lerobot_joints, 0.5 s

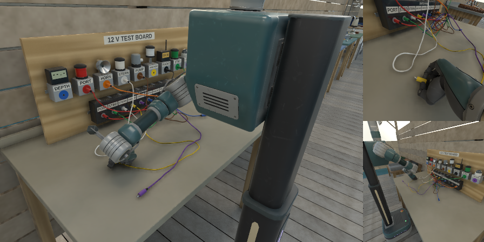R joints 52 -2 -105 82 -158 108 -3, 440 101 -4, 43 13 -89, 28 -96 0, 1, tips 18 34 106, 19 57 107, 6 44 64, -9 41 57, -21 41 52. Torso joints 754. Base. Camera -192 498 557, 56 -69 -46, -76 -65 5
{"j1.pos": 51.6, "j2.pos": -2.1, "j3.pos": -105.1, "j4.pos": 82.4, "j5.pos": -157.5, "j6.pos": 108.2, "j7.pos": -3.1, "grip.pos": 1, "thumb_x.pos": 18.2, "thumb_y.pos": 34.1, "thumb_z.pos": 105.8, "index_x.pos": 19.1, "index_y.pos": 57.0, "index_z.pos": 107.3, "middle_x.pos": 6.5, "middle_y.pos": 43.7, "middle_z.pos": 63.7, "ring_x.pos": -9.5, "ring_y.pos": 41.0, "ring_z.pos": 57.1, "little_x.pos": -21.5, "little_y.pos": 40.9, "little_z.pos": 51.8, "t1.pos": 754.0, "forward.pos": 0.0, "left.pos": 0.0, "turn_left.pos": 0.0}

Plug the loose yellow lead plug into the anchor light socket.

{"j1.pos": 54.3, "j2.pos": -1.5, "j3.pos": -104.3, "j4.pos": 86.7, "j5.pos": -154.9, "j6.pos": 111.1, "j7.pos": -2.4, "grip.pos": 1, "thumb_x.pos": 19.5, "thumb_y.pos": 47.3, "thumb_z.pos": 98.7, "index_x.pos": 21.5, "index_y.pos": 42.7, "index_z.pos": 99.2, "middle_x.pos": 6.5, "middle_y.pos": 45.1, "middle_z.pos": 63.2, "ring_x.pos": -10.5, "ring_y.pos": 42.5, "ring_z.pos": 56.7, "little_x.pos": -21.2, "little_y.pos": 41.1, "little_z.pos": 51.4, "t1.pos": 754.2, "forward.pos": 0.1, "left.pos": -0.2, "turn_left.pos": 0.0}
